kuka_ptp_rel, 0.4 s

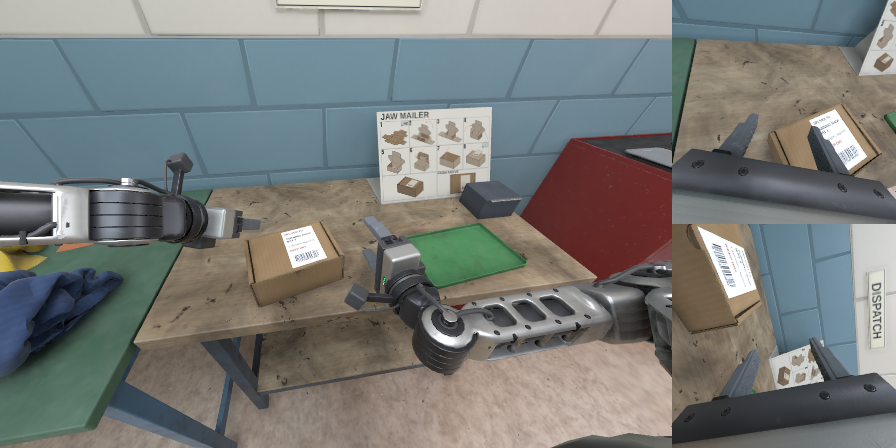R joints 43 56 -86 142 -37 -81 0, 420 -160 144, 99 7 -10, 10 2 99, 70. L joints 115 41 -124 119 43 -41 81, 520 94 157, 69 -33 -64, -43 -90 0, 70. Torso joints 412. Base. Head -13 39. Camera 123 -20 446, 75 -18 -63, -23 -97 0

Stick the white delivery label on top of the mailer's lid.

R: PTP_REL {A1 0.07, A2 -0.03, A3 0.05, A4 0.11, A5 0.11, A6 -0.09, A7 -0.13}
L: PTP_REL {A1 2.03, A2 1.24, A3 -1.72, A4 0.58, A5 0.84, A6 1.33, A7 -0.76}
